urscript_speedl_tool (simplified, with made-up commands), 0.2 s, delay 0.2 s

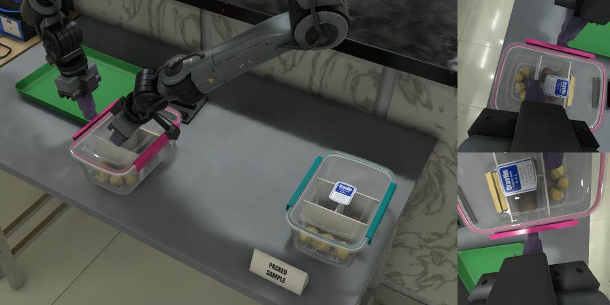R -328 877 1064, 15 99 -8, -51 1 -86, 0. L -246 863 962, -47 85 25, 48 0 88, 0. Base. Camera 1778, 0 69 73, 100 -1 0

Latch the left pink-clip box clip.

right: speedl(in_tool([0.004, 0.002, -0.004, 0.00, 0.00, 0.00]), a=5)
right: rq_move(255)
left: speedl(in_tool([-0.001, 0.004, 0.001, 0.00, 0.00, 0.00]), a=5)
left: rq_move(255)
set_base([0.000, 0.000, 0.00])
